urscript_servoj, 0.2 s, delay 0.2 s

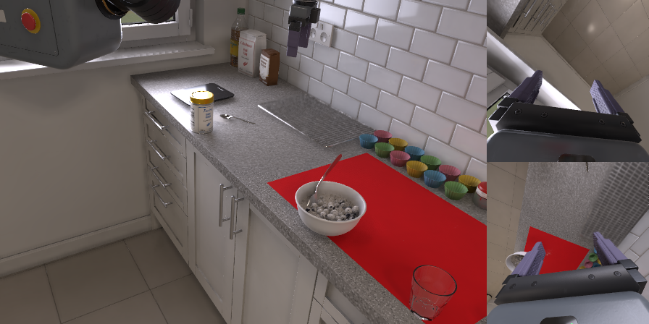R joints -32 130 21 99 -64 30 -144, 477 -446 1248, 2 3 -100, 100 -1 2, 94. L joints -15 128 13 118 -63 29 -134, 404 403 1274, 3 -4 -100, -100 -1 -3, 94. Torso joints 671. Base. Camera -718 -775 1581, 80 32 -51, 40 -92 5
servoj([-0.5670, 2.2651, 0.3678, 1.7315, -1.1128, 0.5259, -2.5130]) # right
rq_move(0) # right
servoj([-0.2582, 2.2342, 0.2314, 2.0679, -1.1042, 0.5146, -2.3311]) # left
rq_move(0) # left
set_torso([0.671])
set_base([0.000, 0.000, 0.0000])

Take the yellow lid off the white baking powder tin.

servoj([-0.5107, 2.0562, 0.3672, 1.8775, -1.0613, 0.4353, -2.3124]) # right
servoj([-0.1506, 2.0062, 0.1426, 2.2022, -1.0695, 0.3939, -2.1428]) # left
set_base([0.000, 0.000, 0.0001])
